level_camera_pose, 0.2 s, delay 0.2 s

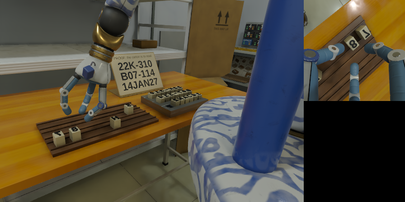R -179 228 476, -33 91 -23, -86 -20 46, 42, tips 0 -29 146, 25 15 146, -25 14 146. Base. Camera 315, 2 37 93, 100 -5 0
R455557369467591477414480546042t500500500i500500500m500500500 B500500500

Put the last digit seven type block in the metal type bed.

R443561360466591477414480546042
